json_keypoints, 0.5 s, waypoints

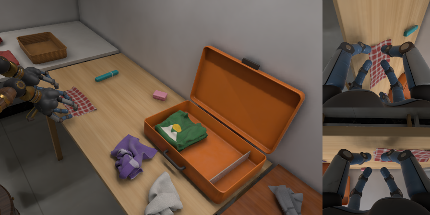R 675 -102 53, 71 1 -71, 49 72 50, 42, tips 0 -31 179, 30 0 179, 0 31 179, -31 0 179. L 670 126 52, 71 1 -71, 49 72 50, 42, tips 0 31 179, 31 0 178, 0 -31 178, -31 0 178. Base. Camera 369 -1096 850, 54 58 -61, 77 -63 8
{"right": {"points": [590.2, -103.5, 137.6, 659.9, -124.4, 37.3, 690.1, -80.2, 68.1], "thumb": [0.0, -30.8, 178.6], "index": [30.2, 0.1, 178.7], "middle": [-0.2, 30.6, 178.7], "ring": [-30.6, -0.1, 179.1]}, "left": {"points": [585.3, 124.0, 136.6, 685.2, 147.8, 67.3, 655.2, 103.7, 36.3], "thumb": [0.0, 30.5, 178.7], "index": [31.0, 0.0, 178.4], "middle": [-0.3, -30.8, 178.5], "ring": [-30.5, 0.0, 178.4]}, "base": [0.0, 0.0, 0.000]}

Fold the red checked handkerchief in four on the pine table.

{"right": {"points": [571.8, -118.1, 138.7, 637.4, -148.7, 33.0, 680.0, -84.6, 79.0], "thumb": [0.0, -44.4, 178.6], "index": [44.7, 0.1, 178.7], "middle": [-0.2, 45.1, 178.7], "ring": [-45.1, -0.1, 179.0]}, "left": {"points": [600.8, 116.8, 163.2, 702.4, 152.4, 91.1, 649.2, 82.8, 47.9], "thumb": [0.0, 50.6, 178.7], "index": [50.9, 0.0, 178.4], "middle": [-0.3, -50.7, 178.4], "ring": [-50.9, 0.0, 178.3]}}
